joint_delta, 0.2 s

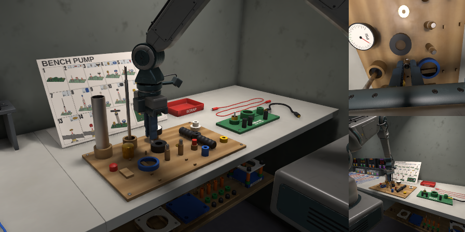R joints -17 47 11 93 -13 40 -56, 568 227 67, 1 -1 -100, -100 1 -1, 13. Torso joints 542. Base. Camera -61 591 386, 77 -54 -34, -58 -81 0

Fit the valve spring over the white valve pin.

R550467501560506473480496 B500500500
